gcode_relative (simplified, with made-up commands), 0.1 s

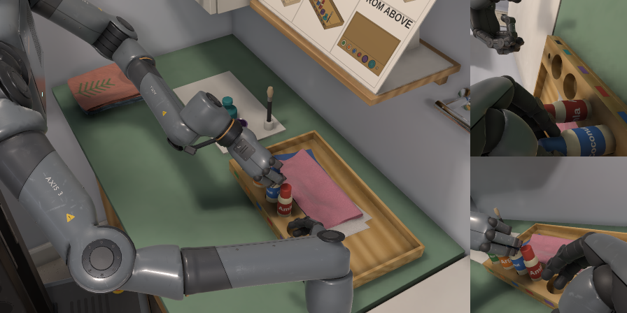R 527 -326 143, -42 67 -61, 85 52 0, 53, tips 17 12 124, 27 81 125, 6 81 125, -13 40 67. L 565 -128 119, 63 18 -75, -24 97 3, 15, tips 17 -30 123, 25 -60 125, 6 -62 125, -14 -43 56. Camera 261 -930 991, 19 70 -69, 96 -27 -1

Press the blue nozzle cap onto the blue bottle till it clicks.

T1 G91 G1 X0.0 Y0.0 Z0.0 A0.0 B0.0 C0.0 S52.6
T2 G91 G1 X0.1 Y0.0 Z-0.6 A0.0 B0.0 C0.0 S0.3
